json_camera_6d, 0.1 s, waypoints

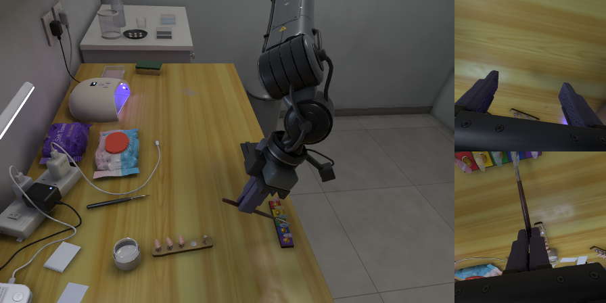R 37 98 583, -43 73 54, 11 63 -77, 7. L 41 300 310, -19 78 60, 16 63 -76, 94. Base. Camera 540, 7 -77 -63
{"right": {"position": [0.037, 0.098, 0.583], "rotation": [0.898, 0.267, 0.350, 0.110, 0.633, -0.766], "gripper": 0.007}, "left": {"position": [0.041, 0.300, 0.310], "rotation": [0.970, 0.048, 0.237, 0.156, 0.629, -0.762], "gripper": 0.094}, "base": [0.000, 0.000, 0.000]}

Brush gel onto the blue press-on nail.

{"right": {"position": [0.037, 0.093, 0.578], "rotation": [0.898, 0.267, 0.350, 0.110, 0.632, -0.767], "gripper": 0.007}, "left": {"position": [0.041, 0.300, 0.310], "rotation": [0.970, 0.048, 0.237, 0.156, 0.629, -0.762], "gripper": 0.094}, "base": [0.000, 0.000, 0.000]}
